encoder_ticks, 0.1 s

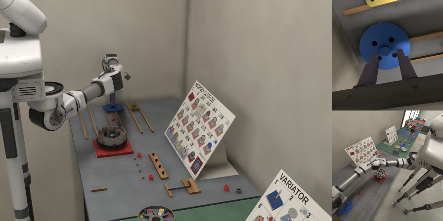R joints -33 96 -99 53 -80 88 86, 586 576 54, 0 -2 -100, -1 -100 2, 36. Torso joints 641. Base. Camera 229 -1473 903, 28 87 -40, 95 -30 3
1675,3139,926,2655,1136,3045,3024,36,641,0,0,2048

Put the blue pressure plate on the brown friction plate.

1663,3130,922,2636,1129,3036,3015,36,641,0,0,2048
